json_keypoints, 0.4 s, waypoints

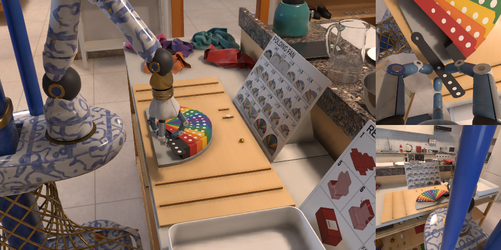R 349 -145 891, 3 0 -100, 64 -77 2, 25, tips 0 -20 132, 19 11 132, -17 8 131. Base. Camera 216 -1170 1573, 16 84 -52, 98 -20 -2
{"arm": {"points": [345.2, -145.1, 1011.0, 334.5, -127.4, 890.6, 363.4, -162.0, 891.4], "thumb": [0.0, -20.2, 131.6], "index": [19.4, 11.1, 132.5], "middle": [-17.2, 8.4, 130.9]}, "base": [0.0, 0.0, 0.000]}

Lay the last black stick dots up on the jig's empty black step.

{"arm": {"points": [370.0, -51.3, 1003.0, 364.8, -38.6, 882.9, 387.4, -58.2, 883.6], "thumb": [0.0, -18.2, 130.3], "index": [14.0, 8.4, 129.7], "middle": [-13.7, 8.2, 129.4]}, "base": [0.2, -0.1, 0.000]}
